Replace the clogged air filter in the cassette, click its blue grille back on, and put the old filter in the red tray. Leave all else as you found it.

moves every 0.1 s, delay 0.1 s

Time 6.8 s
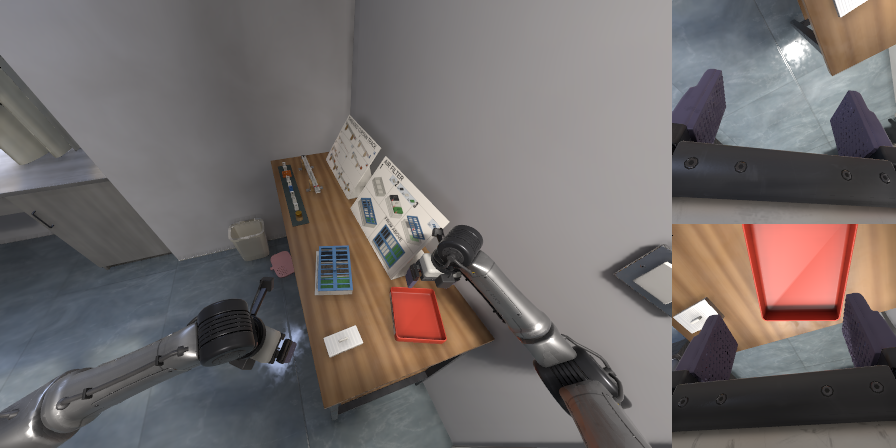C546 R568641333491599509599509505094e622629273 L469632289512597520594496465094e392600243

hold
B500502496
B500506485
B500512469
B500517455
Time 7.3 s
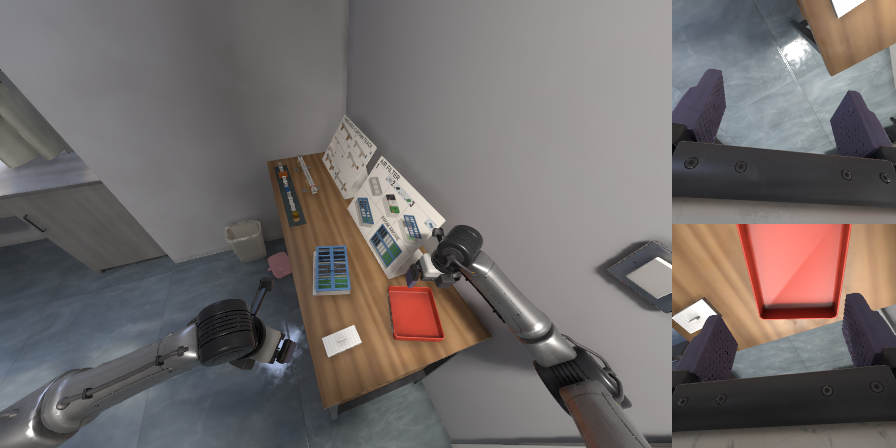C546 R568641333491599509599509505094e622629273 L469632289512597520594496465094e392600243

B499522443
B497525435
B496528429
B495528427
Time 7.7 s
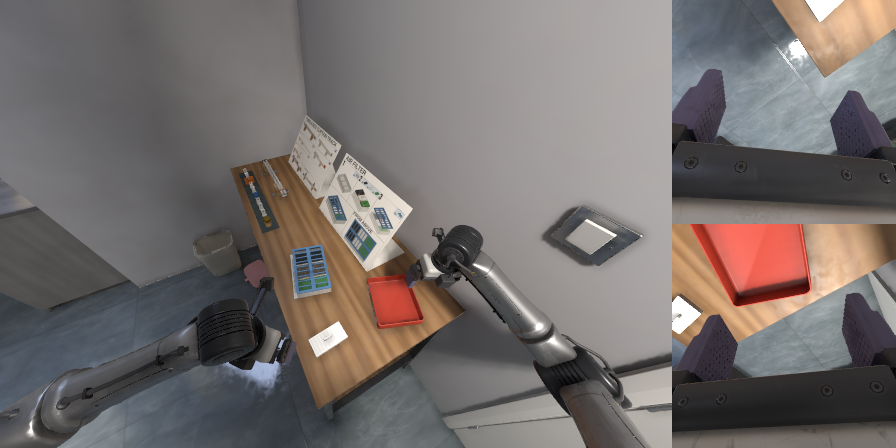C546 R568641333490599509599509505094e621629276 L469632289512597520594496465094e392600241

B494527429
B493524435
B492521443
B493516455
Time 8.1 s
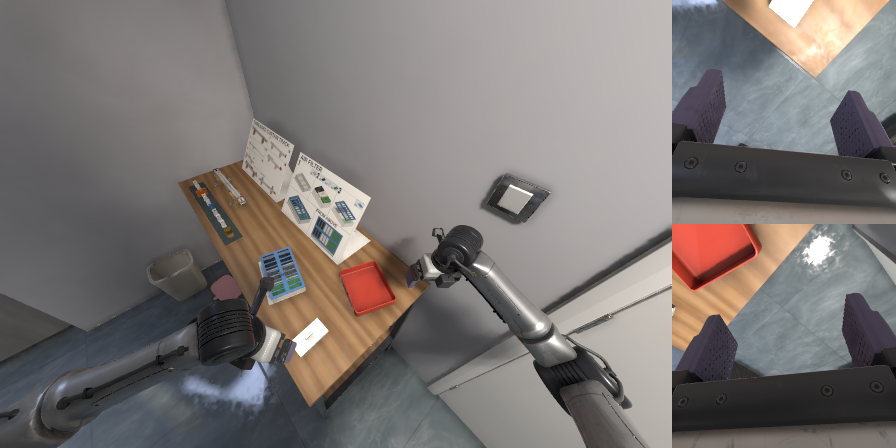C546 R568641333490599509599509505094e621629276 L469632289512597519594496465094e392600241

B495511469
B498505484
hold
hold
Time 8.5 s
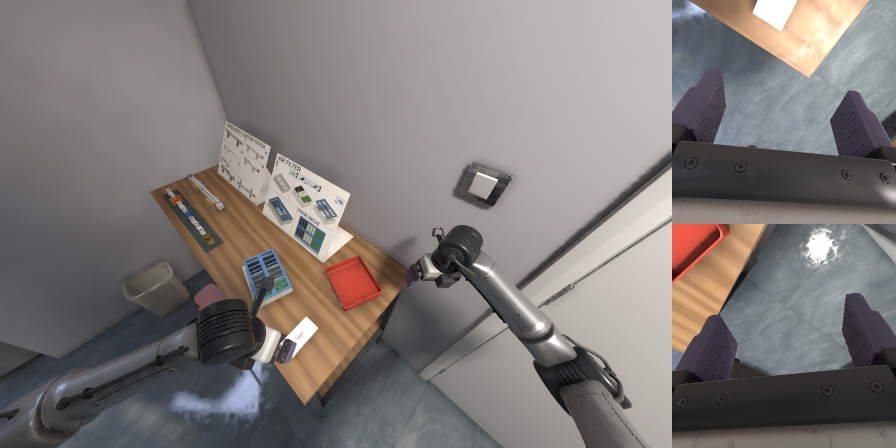C546 R568641333490599509599509505094e622629273 L469632289512597519594496465094e392600243

hold
hold
hold
hold
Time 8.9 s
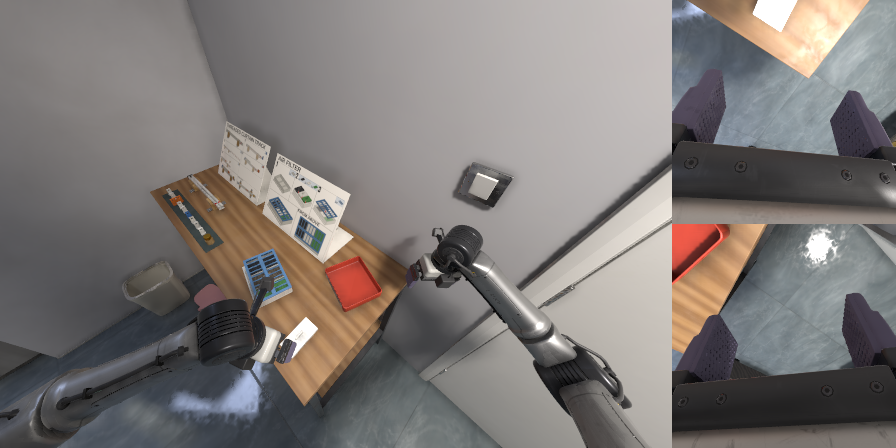C546 R568641333491599509599509505094e622629273 L469632289512597520594496465094e392600243

R494494501501499500461e501494506 L496495504501498500460
R487487502e502486513 L491489510501495499460
R477476506502498501500e499477523 L482480519503491498460
R468467509503496502500e495470530 L476473526504488497500
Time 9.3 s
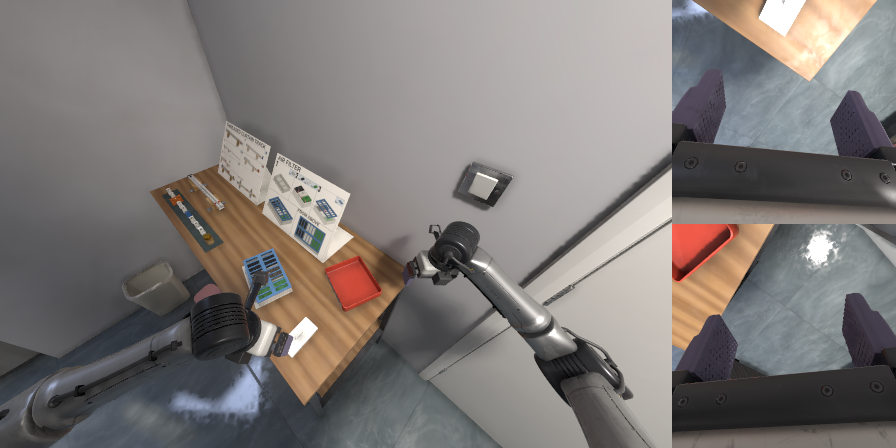C546 R565637333490599510599509506090e622626276 L466629292512597521595495470094e391599243

R463462509504496502500e490466534 L471469531505485497460
R461461509504496501500e486465534 L468470533505484496460
R460461509504496501500e482464534 L467473535506483495460
R459461510504496502500e480462532 L465477536506482495460
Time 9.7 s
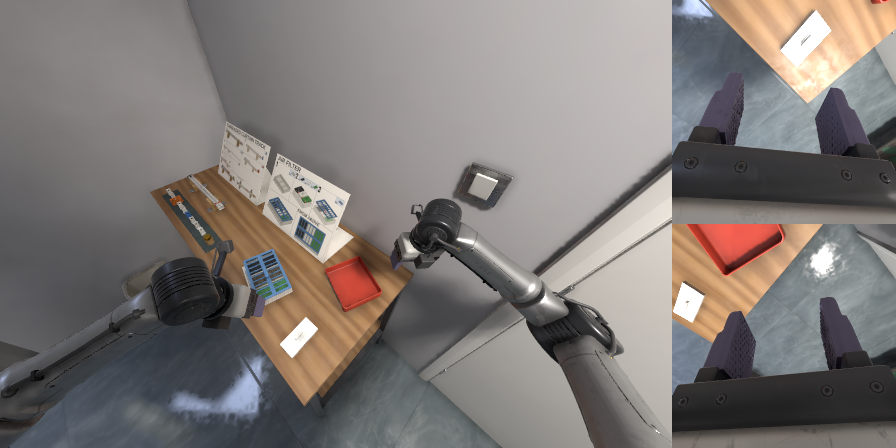C546 R549621337488598515599510513055e618613290 L453616306511594531599491491060e387593241

R459463510504495502500e478461529 L464482538507482494460
R458464510504495502500e475460527 L463488539507482493460
R456466510505495501500e471460525 L462498540507481492460
R454468511505495501500e465468522 L462506540507481492465
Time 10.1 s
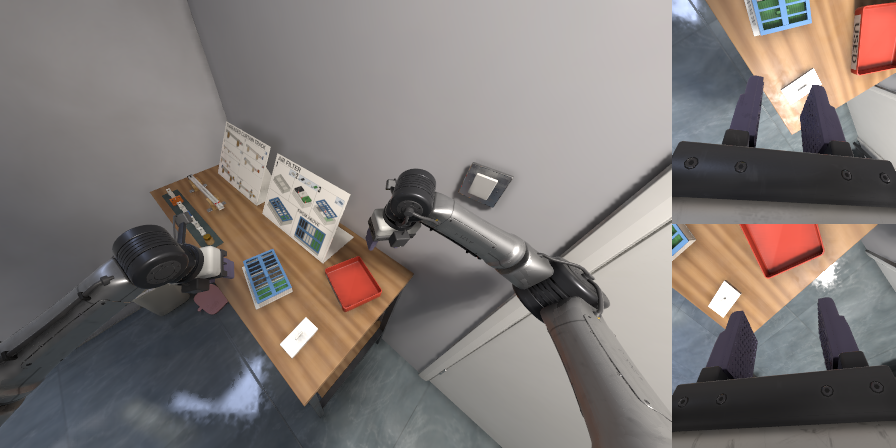C546 R530605341485597520597511521055e608596302 L437609322510590542597481517031e386590240

R453471511505495502500 L463513539507482492500
R451474511505495502500 L465518537507483492500
R450478512506495501500 L467521534507485492500
R448482513506495501500 L471522531506487492500
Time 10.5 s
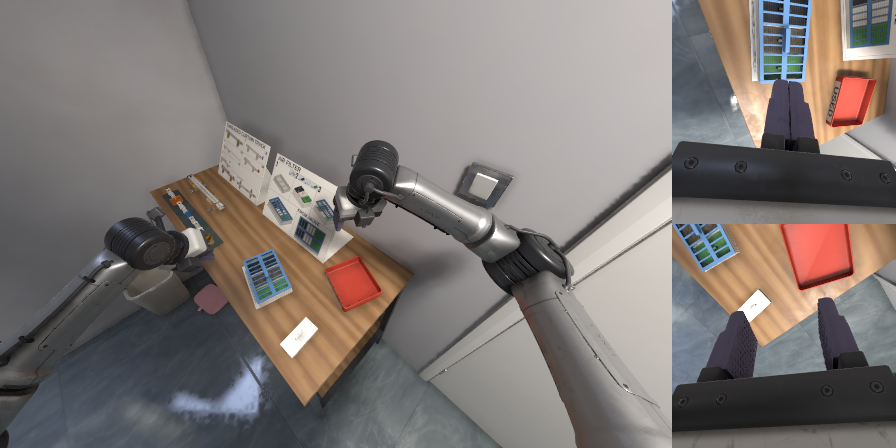C546 R510593346482595526595511529055e591585311 L422615338508584553586467539000e387594240

R446488513507494501500 L479517523505490494500
R445494513507494501500 L487511514503494497500
R446500512507495501500 L494506506502497499500
R446504513507495501500
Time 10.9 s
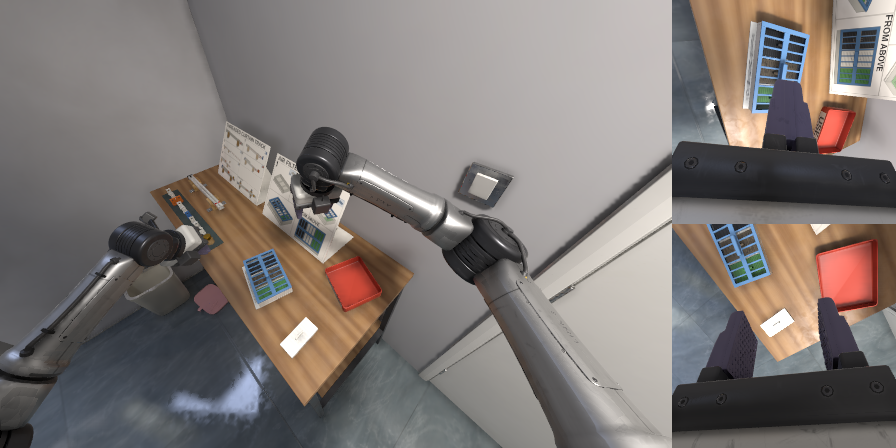C546 R486589351478592533592508537055e571579314 L413621347507580559578458547000e390598242

R446509513507494500500
R447513513507495500500 L501500500500500500500
R447517513507495501500
R449520512506495501500
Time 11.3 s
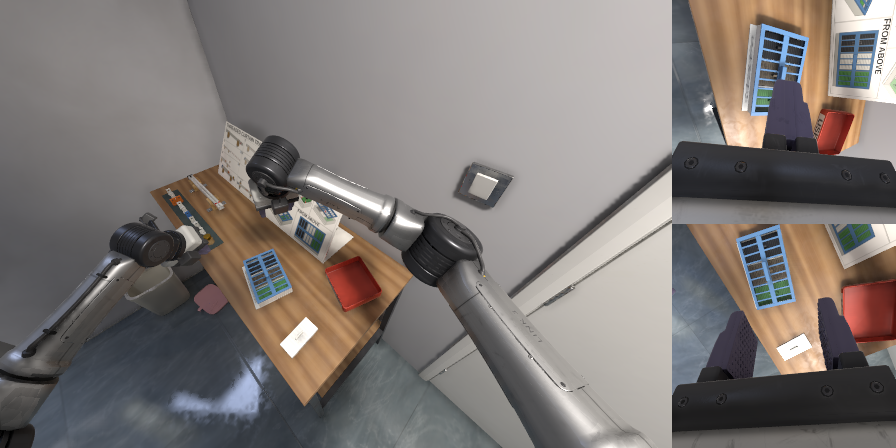C546 R460594357475588540589504546055e545576310 L413621347507580560577458547000e390598242

R451521511506495500500
R456520510506496500500
R468516508505497500500
R481511505503498501500
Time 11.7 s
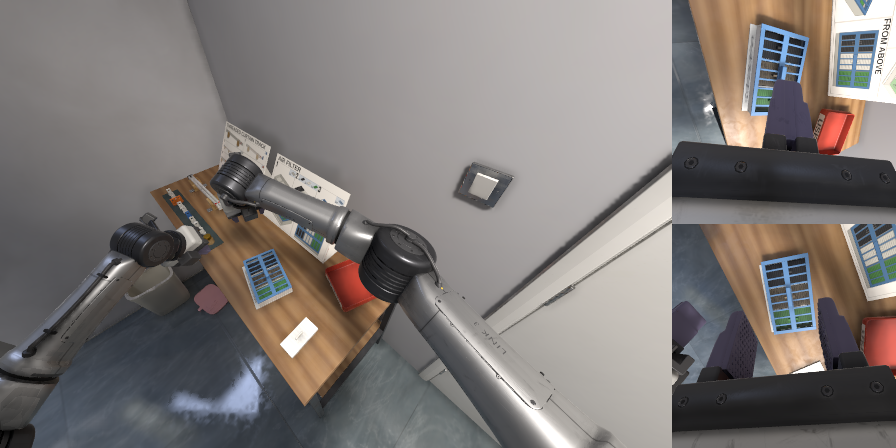C546 R443601361473585545586501551055e529576304 L413621347507580560577458547000e390598242

R491505503
hold
hold
hold
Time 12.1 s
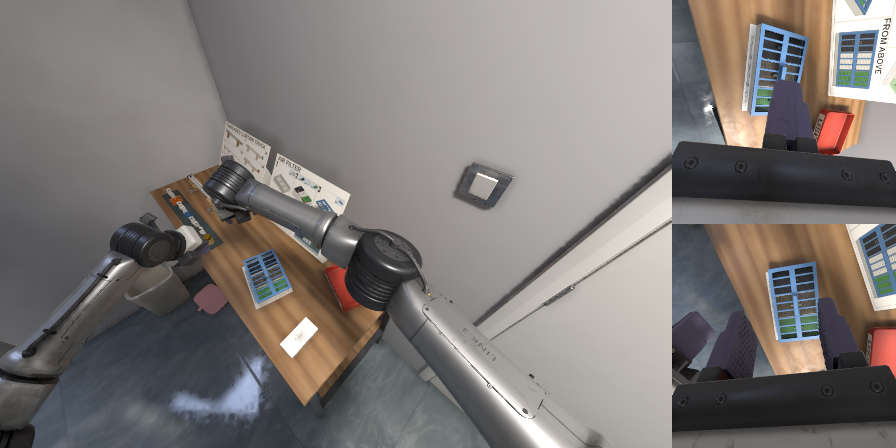C546 R439603362472584546585500552055e523576301 L413621347507580560577458547000e390598242

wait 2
R500502500 L500502500
R500506500e500507500 L500506500e500505500
R500512500e500514500 L500512500e499511500
R500519500e500519500 L500518499e499518500
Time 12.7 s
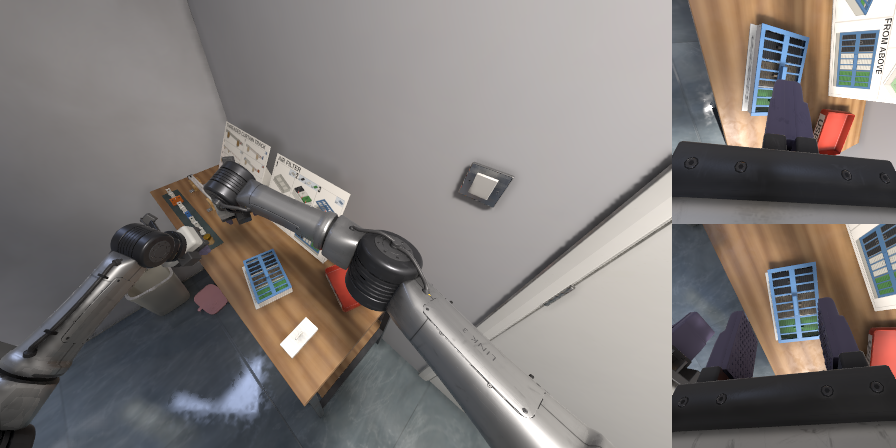C546 R440603362471584546585500552055e523577301 L413622347507580560577458547000e390599242

R500523500e500522500 L500523499e500523500
R500527500e500525500 L500527500e501525499
R500526500e501525500 L500526500e501523500
R500523500e501522500 L500523500e500521500
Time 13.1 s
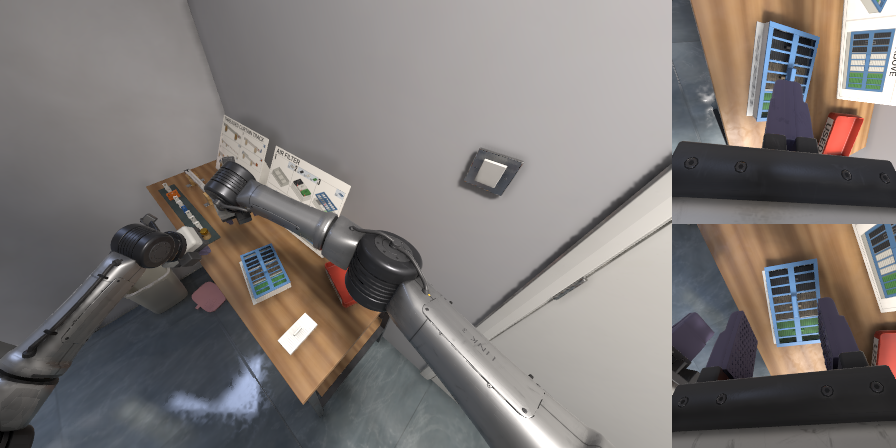C546 R440604362472584546585500552055e523577301 L413623347507580560577458547000e390598241

R500521500e500521500 L500521500e500521500
R500520500e500521500 L500520500e500521500
R500521500e500521500 L500521500e500521500
R500521500e500521500 L500521500e500521500
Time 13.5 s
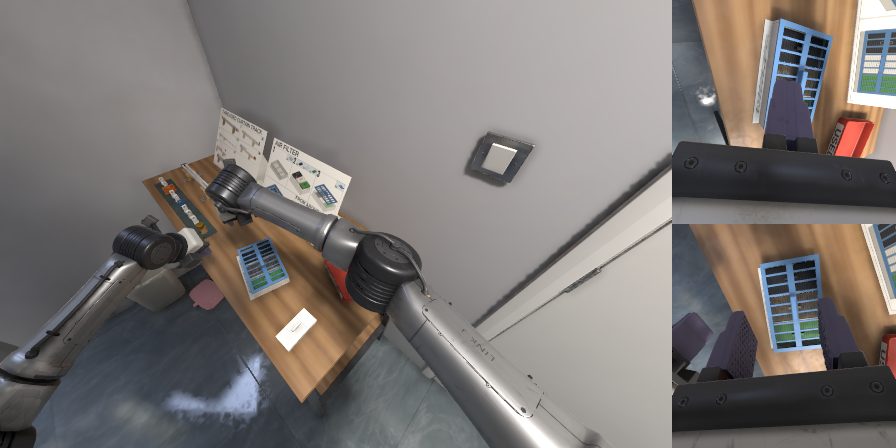C546 R440605362471584546585500552055e523577301 L413623347507580560577458547000e390599241

R500520500e500520500 L500520500e500520500
R500519500e500519500 L500520500e500520500
R500519500e500519500 L500519500e500519500
R500519500e500519500 L500519500e500519500
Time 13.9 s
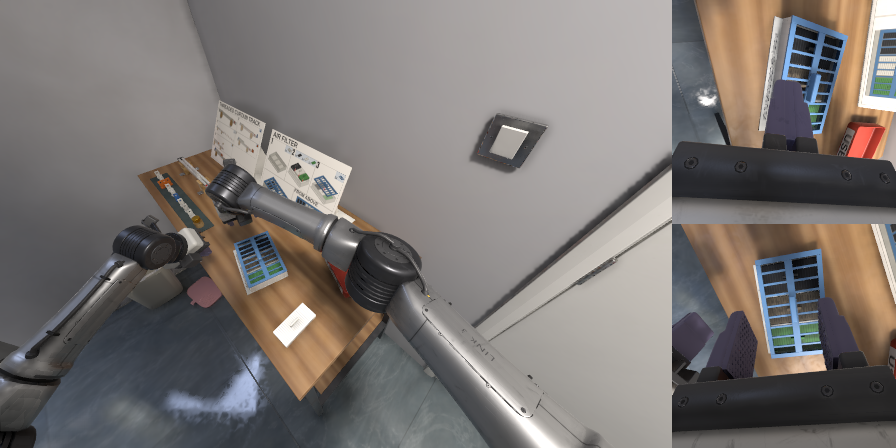C546 R440605362471584546585500552055e523577301 L413623347507580560577458547000e390599241

R500519500e500519500 L500519500e500519500
R500518500e500519500 L500518500e500519500
R500516500e500518500 L500516500e500518501
R500512500e499515500 L500512500e499515501
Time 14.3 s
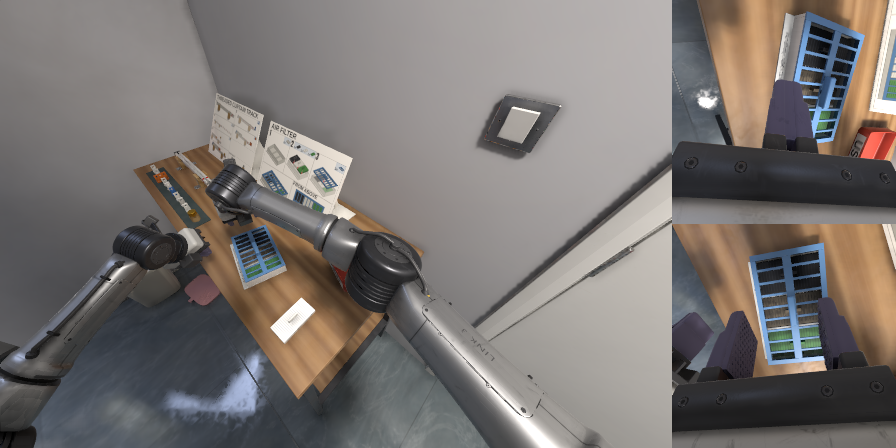C546 R440605362471584546585500552055e523577301 L413623347507580560577458547000e390599241

R500506500 Le499507501
R500501500
hold
hold
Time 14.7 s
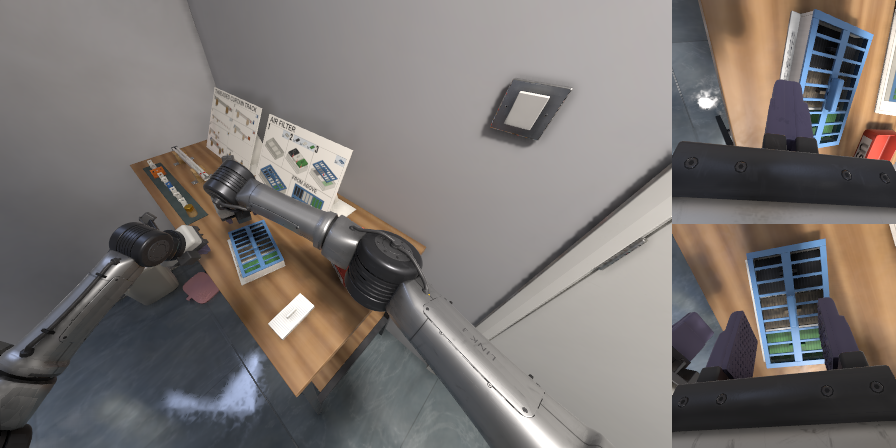C546 R440603362471584546585501552055e523576301 L413621347507580560577458547000e389597242

hold
R500509500500500499471 L500501500
R499519501
R498532503500501500500
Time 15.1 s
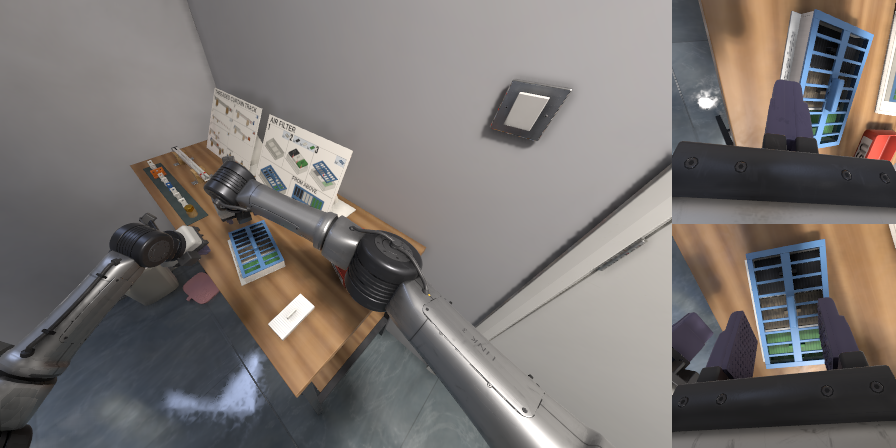C546 R440604362472584546585500552055e523577301 L413621347507580560577458547000e389598241

R498541504 L501502500
R498545503501501500500 L503507503
R498543502 L506515508500501500500
R499535501 L511526513
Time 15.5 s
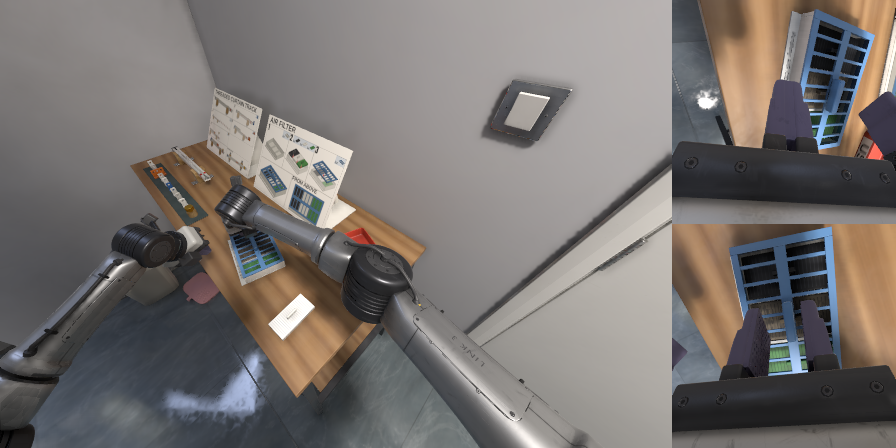C546 R439620364473584547586500551026e521584299 L414623348507580560577458547000e390598242

R500526501 L515533516500501500500
R500518500 L515531513
R500513499 L511523508
R500507500 L506518504
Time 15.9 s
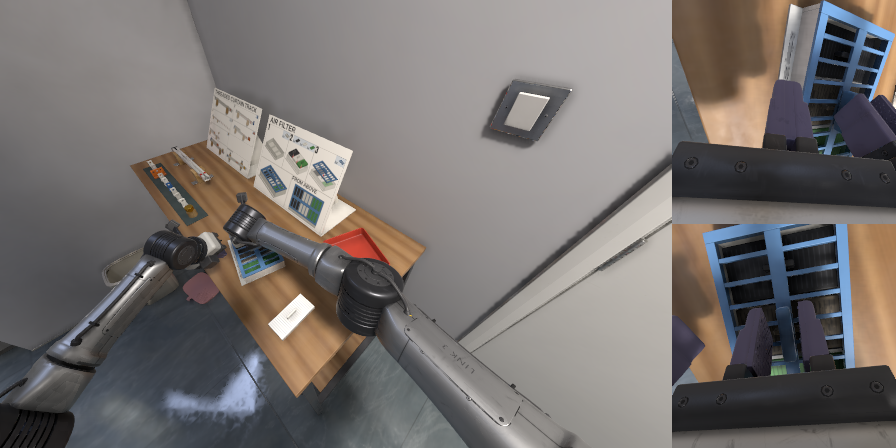C546 R438633364473584547586499551026e519590296 L419635354508580559578458546000e396603247

L505514503
L503508502
R500500500
hold
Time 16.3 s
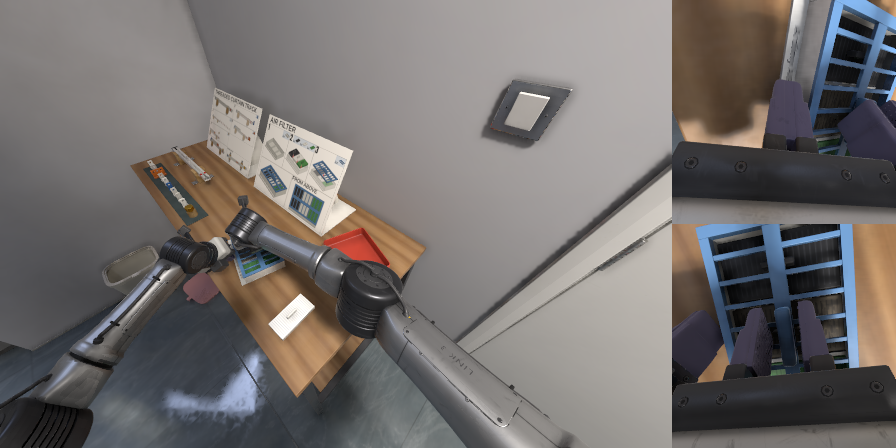C546 R439634364473584547586499551026e519590296 L421641355508580559578458546000e399606248

hold
hold
R500500500500500500474 L501504500
L501507500
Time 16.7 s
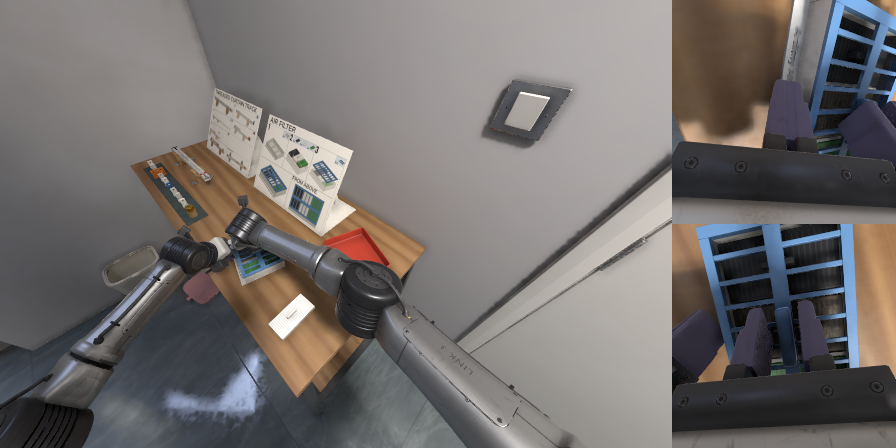C546 R438634364473584547586500551026e519590296 L421641355508580559578458546000e399606248

L500508499
L500507499
L500510499
L500512499
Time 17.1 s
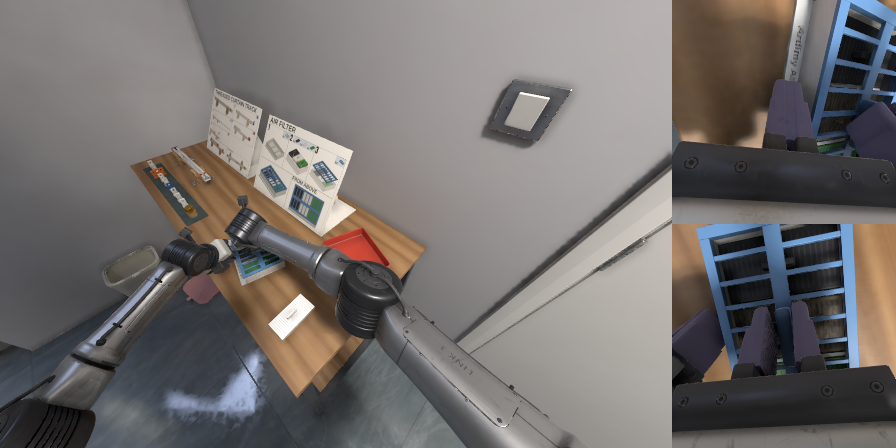C546 R438634364473584547586499551014e519590296 L421642355508580560578457546000e400607247

R501501499 L500513499
hold
R501498499
R501495499
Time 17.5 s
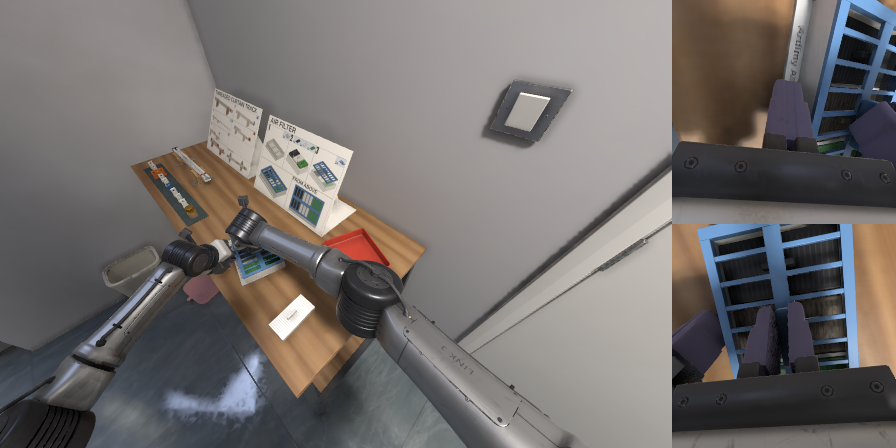C546 R438634364472584547586500551011e519591296 L422643355509579560578456546000e400607247

R501491499
R501489499
R501494499
hold
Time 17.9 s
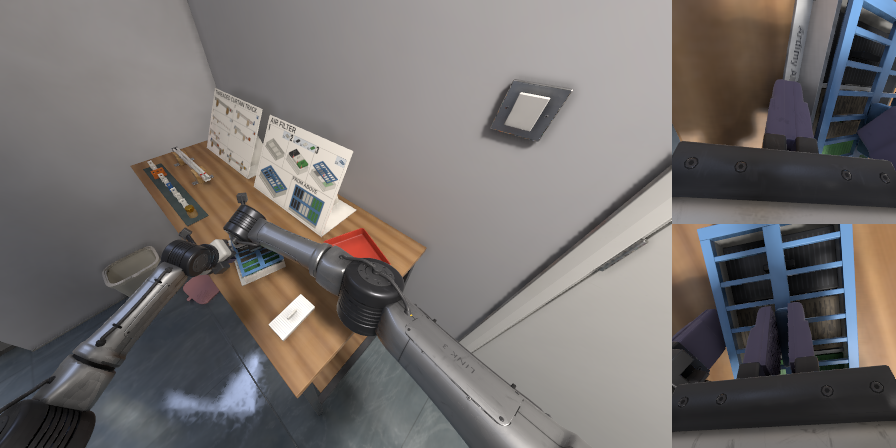C546 R439631364473584547586499551011e519589297 L421643355509579560578456546000e400607247

R501500499
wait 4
R501501498
hold
hold
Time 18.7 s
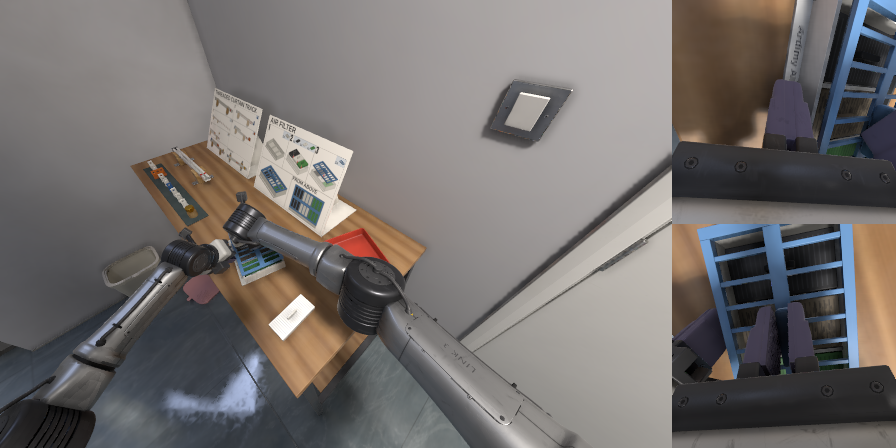C546 R438631364473584547586500551011e520589297 L421643355509579560578456546000e400607247

hold
R506492502 L500505498
R512481505 L499497497
R521469510 L495489496499500501500
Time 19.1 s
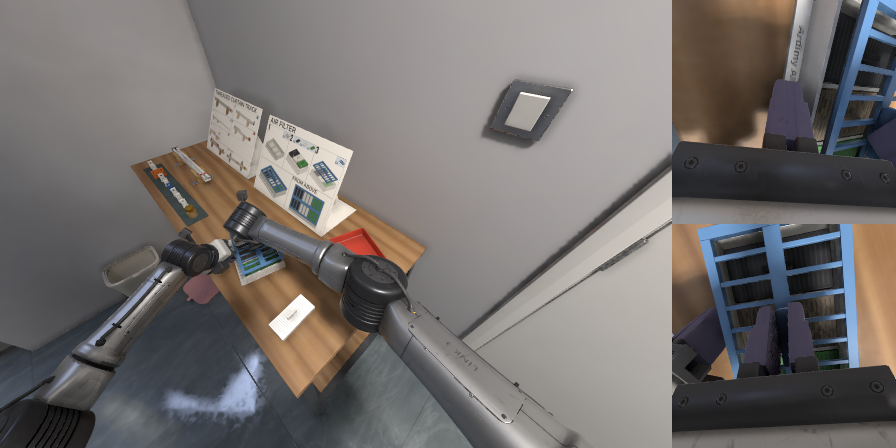C546 R440628364473584547586499551011e521589298 L421642355509580560578457546000e400607247

R526460512501500501500 L491481495
R527453514503501502500 L488479495
R527454513504501502500 L491479495500501501540
R528454512503501502500 L494480496499500502540
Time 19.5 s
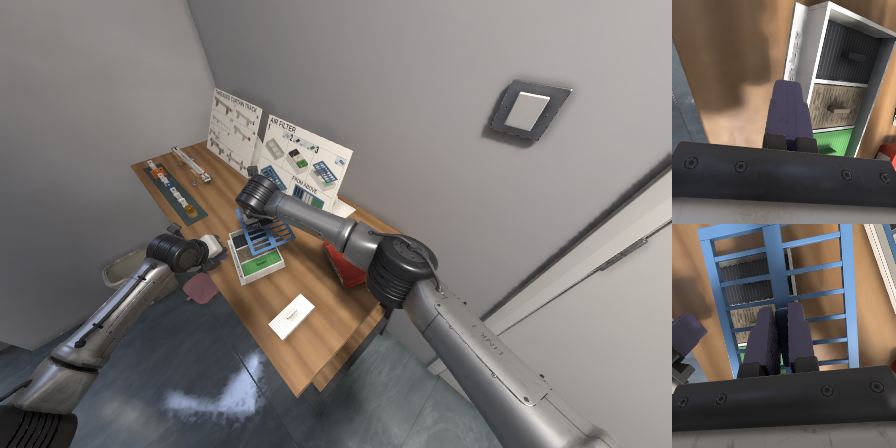C546 R451611369471582550586500550011e533583305 L418635353508580559578458546000e396604246

R529454512503501502500 L500480499498500504540
R528453512504501502500 L509483505497500507540
R528453513504501502500 L517487510496500510538
R528454513504501502500 L521491512496499511500
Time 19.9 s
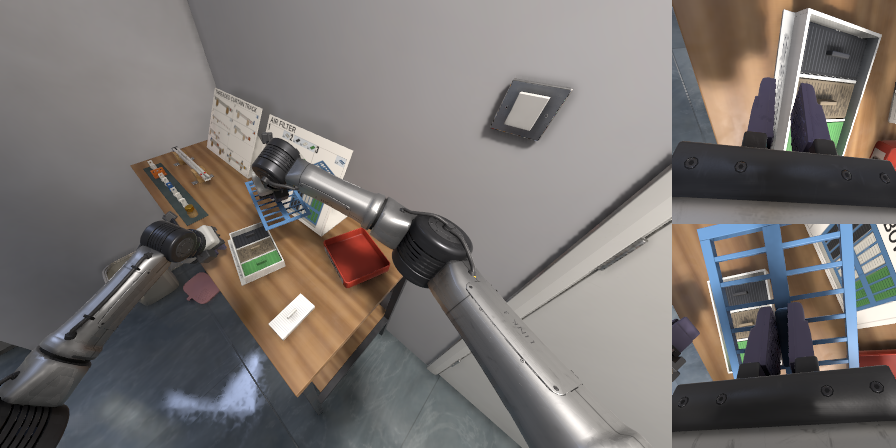C546 R464588375470578555587500549011e548573311 L420626354500583556582468548026e398598250

R528454512504501502500e519483504 L522493512496499511500
R527454511504500502500 L522493512496499511500
R527454512503501502500 L522493512496500511500
R528453512503501502500 L522492512496500511500
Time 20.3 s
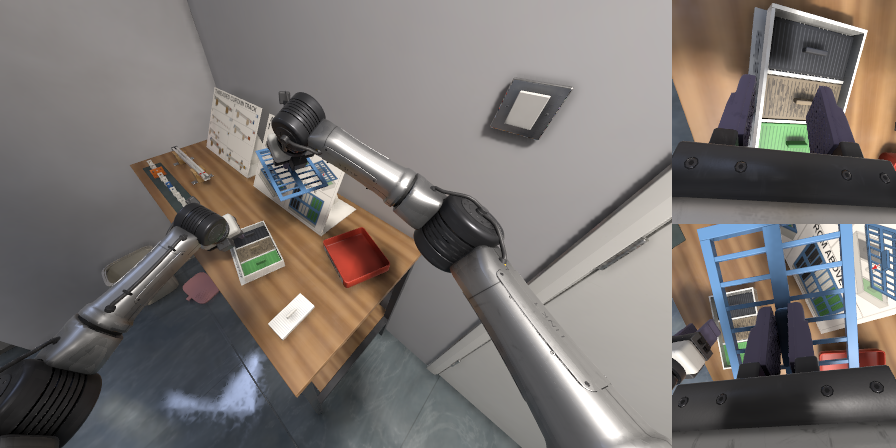C546 R476568381468574560588500548011e555564313 L430623359486585551585485550046e408592260

R528454512504501502500 L521493512496500510500
R528454512504501502500 L519494510497499509500
R527455511504501502500 L515496508498499508500
R522464509503501502500 L508497504
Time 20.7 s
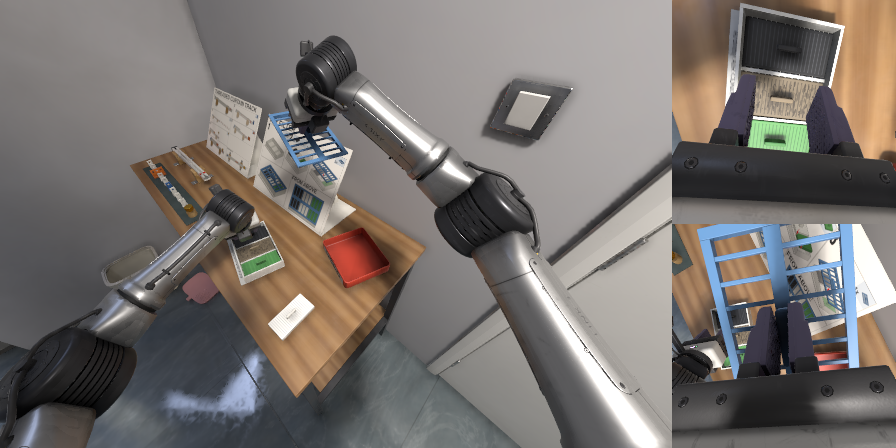C546 R488548386466569564588500547011e561554312 L437620364474585546586499551046e418588267

R515475506502500501500
R506488503
R501496501501501500500
hold
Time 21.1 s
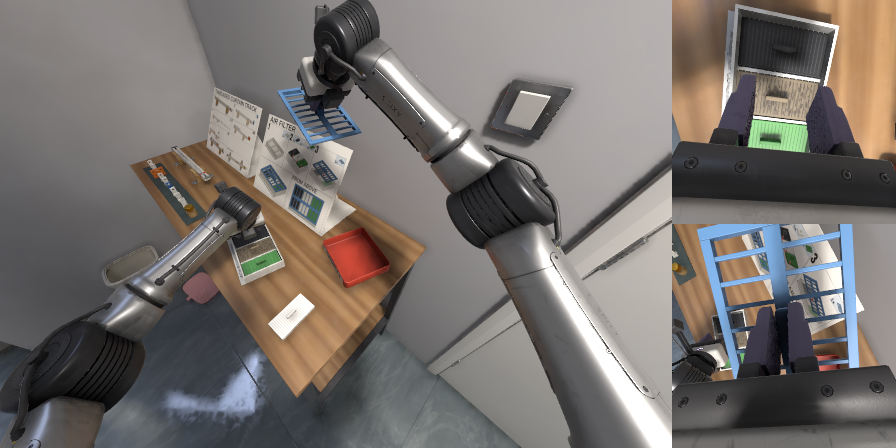C546 R492541388466568565589500547011e562551311 L438620364473584546586500551046e419587268

hold
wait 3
R500500501
hold
hold
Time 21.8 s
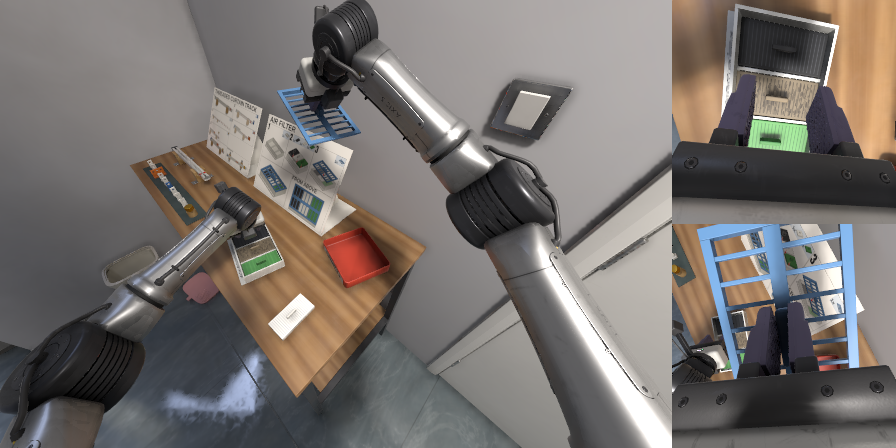C546 R492541388466567566589499546011e562551311 L438620364473584546586500551046e419587268

hold
L500507501500500500497
L500516501
L501526500
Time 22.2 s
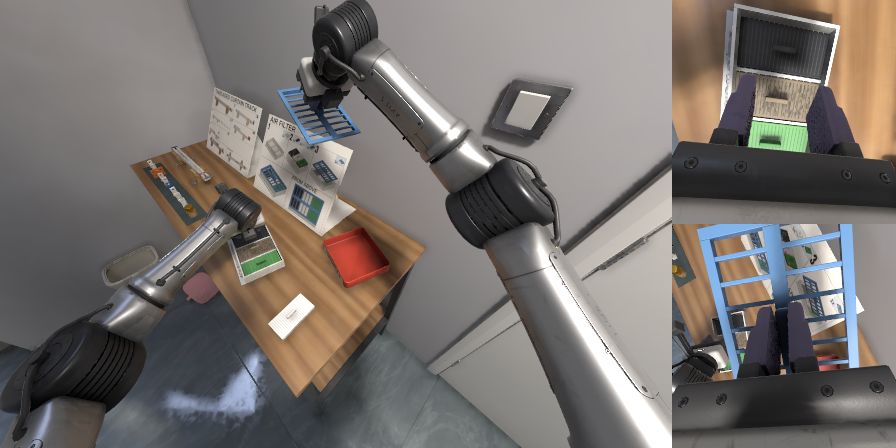C546 R492541388466567566589499546011e562551311 L438622364473584546586500551046e419588267

L501533500
L500530500
L500522500
L500515501
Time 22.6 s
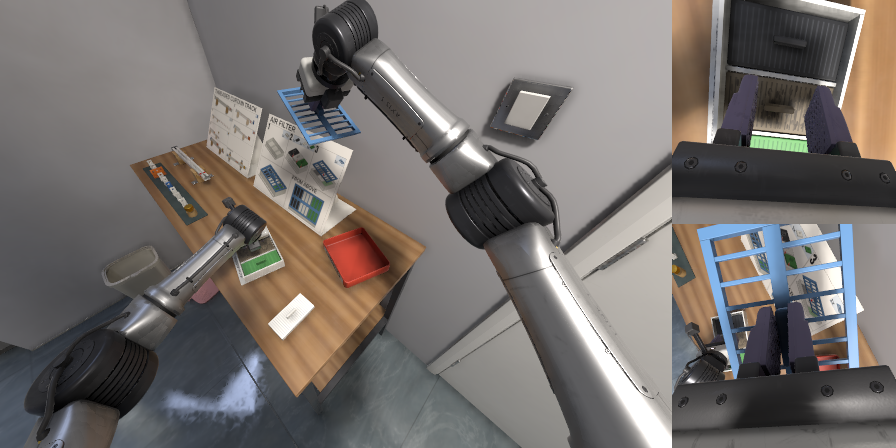C546 R492541388466567566589499546011e561551311 L438635364473584546586500551043e421595267

L500511501
L500506500
L500502499
hold
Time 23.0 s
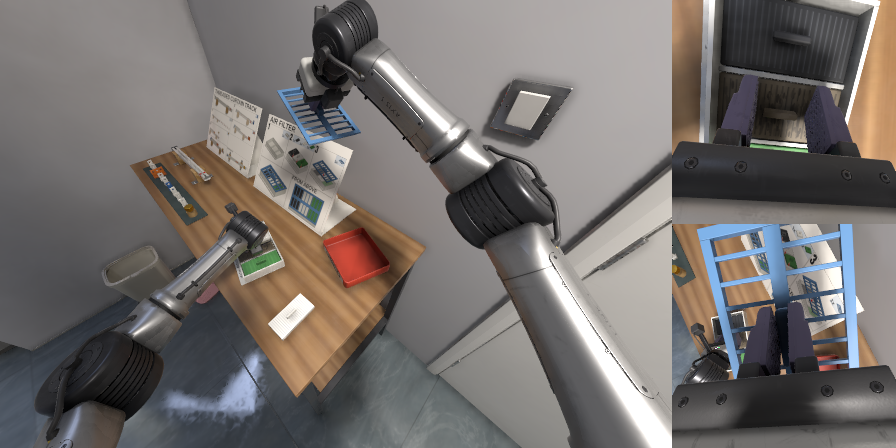C546 R492541388466567566589499546011e561551311 L438638364473584546586500551043e422596267

hold
hold
L500500501500500500460
L500500501500500500460
L500500500500500500460
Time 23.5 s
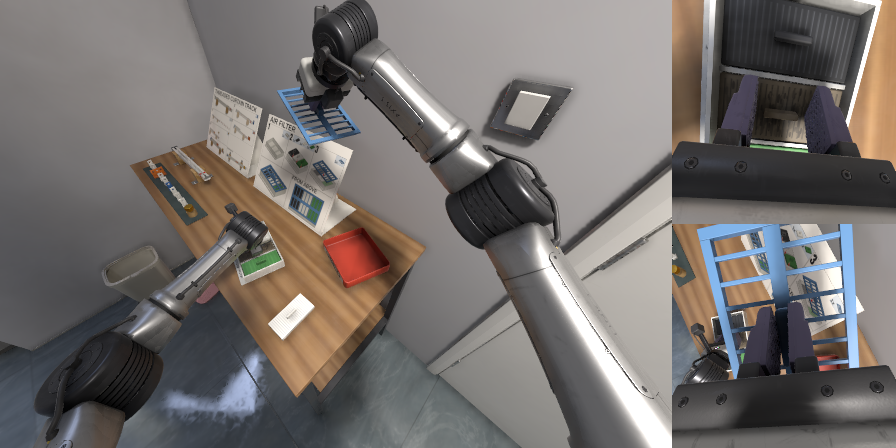C546 R492541388466567566589499546011e561551311 L438638364473584546586500551043e422596267

L500500500500500500460
L500500500
hold
L500499500
L500492500
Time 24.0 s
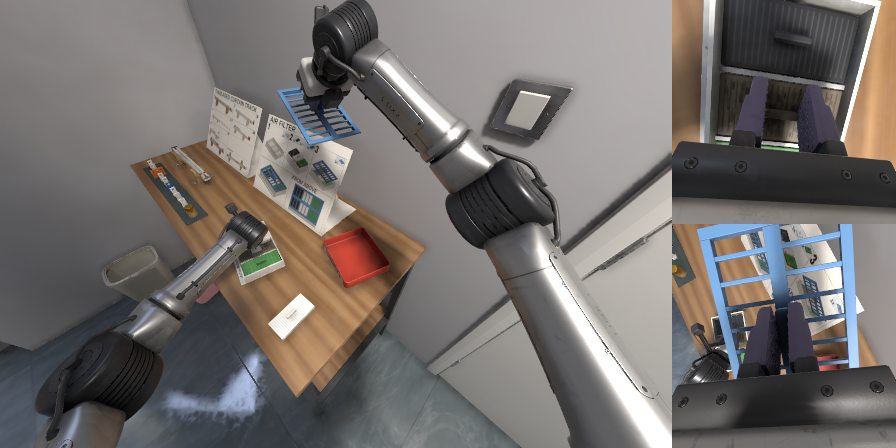C546 R492541388466567566589499546011e561551311 L438638364473584546586500551029e422596267

L500484500
L500477500
L502475500499501500500
L516475499499505500500
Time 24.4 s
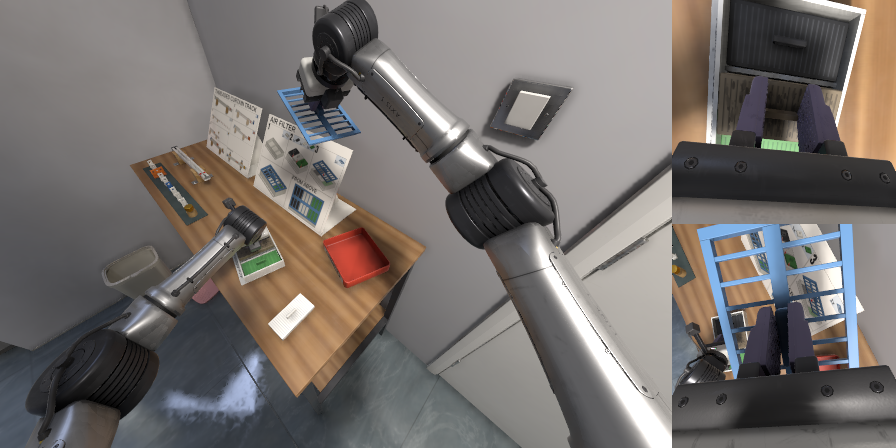C546 R492541388466567566589499546011e561551311 L438632364473584546586500551029e421594267

L531478498500509500500
R500500500 L544488497500513500500
L551496497500515500500e513497506
L553500496500516500500
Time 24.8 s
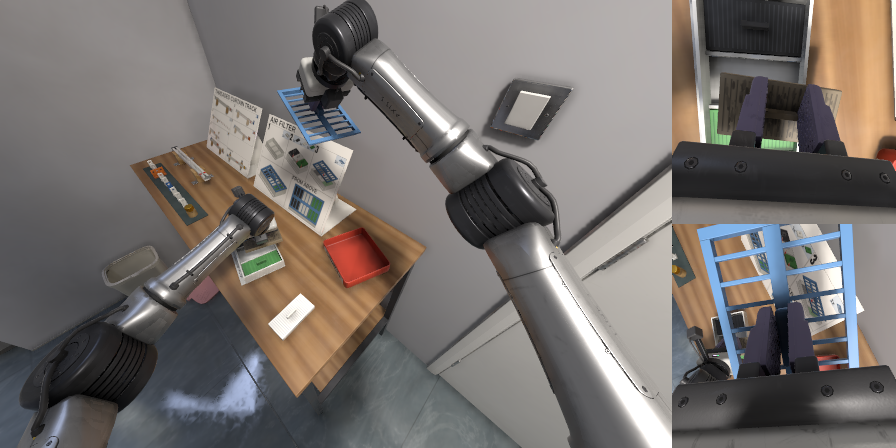C546 R492541388466567566589499546011e561551311 L450623364479585549592500540029e422590268

L553500496500516500500
L553501496500516500500
L554500496500517500500
L554500496500517499500
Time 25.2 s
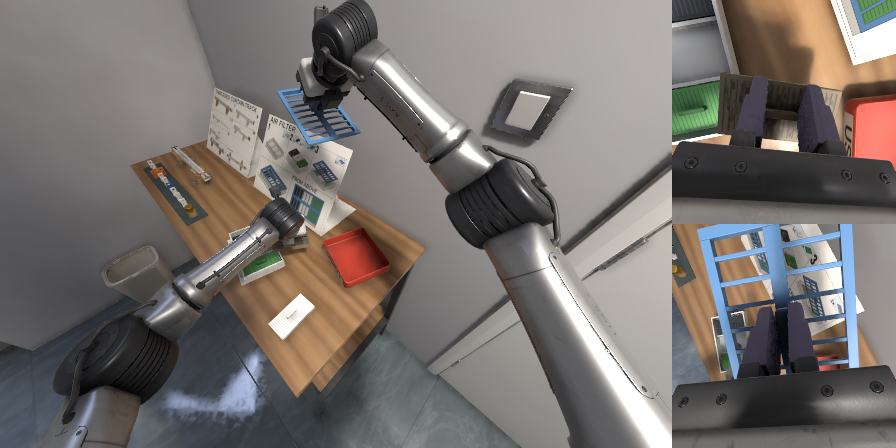C546 R492541388466567566589499546011e561551311 L473624362490585553599501517029e430591271

L553500496500516499500
L553500496500516500500
L553500496500516500500
L553499495500516500500
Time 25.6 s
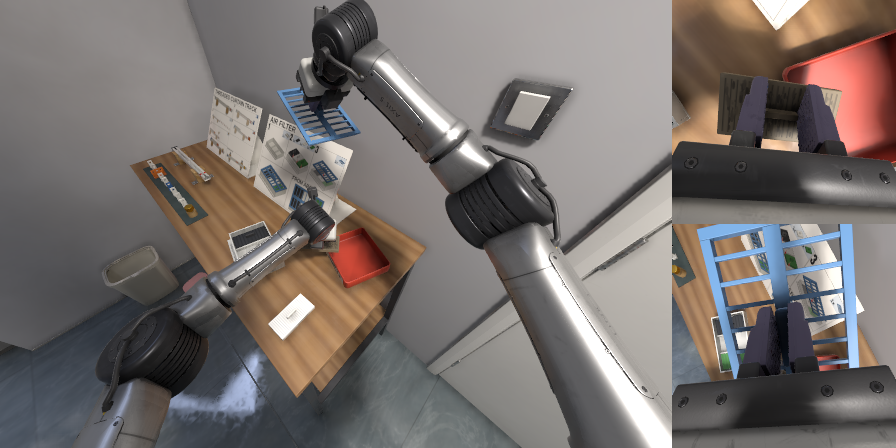C546 R492541388466567566589499546011e561551311 L499624360505585553599500489029e445591275

L550499495500515500500
L539500496500512500500
L527500498500508500500
L513500499500504500500
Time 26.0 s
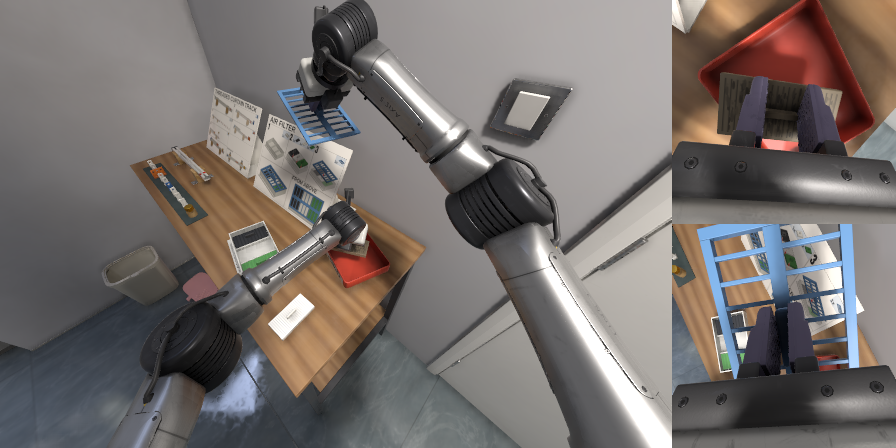C546 R492541388466567566589499546011e561551311 L517624359515585551596500471029e454590276

hold
hold
hold
hold
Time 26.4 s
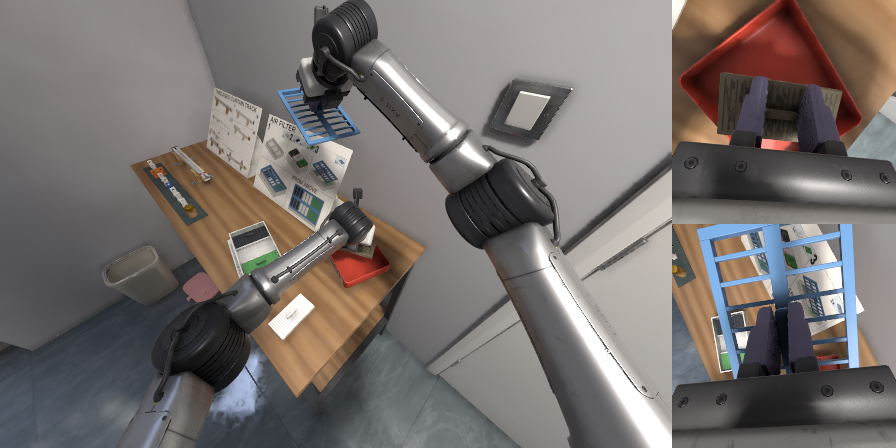C546 R492541388466567566589499546011e561551311 L520624359517585550595500468029e456590276

L500510500500500499500
L500520500
L500528500
L500529500
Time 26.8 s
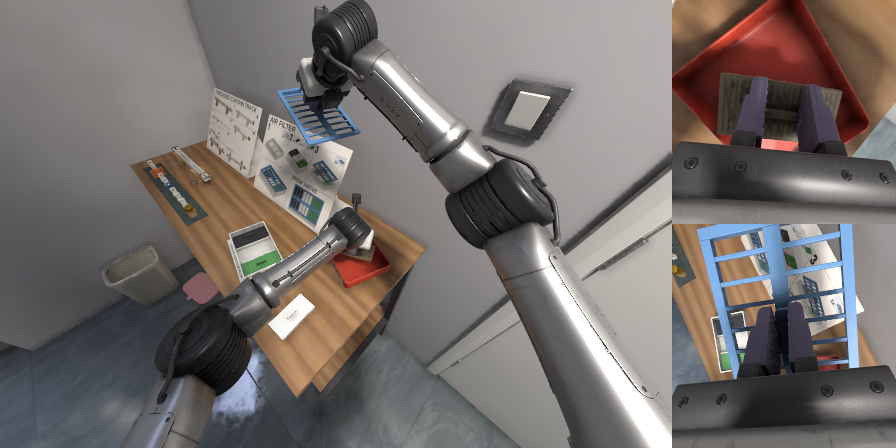C546 R492541388466567566589499546011e561551311 L520629359518585550595499468029e456592276

L500523500
L500515500501500500521
L500508500
L500503500500500500500
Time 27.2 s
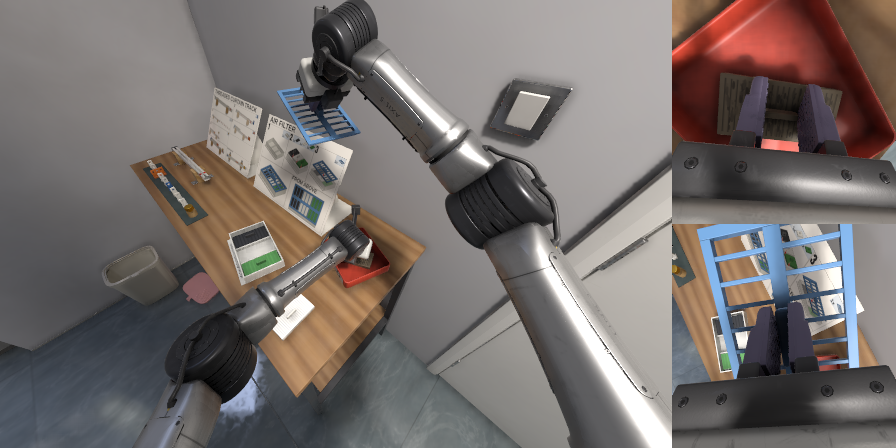C546 R492541388466567566589499546011e561551311 L520638359518584551595500468029e458598274

L500501500
hold
hold
hold
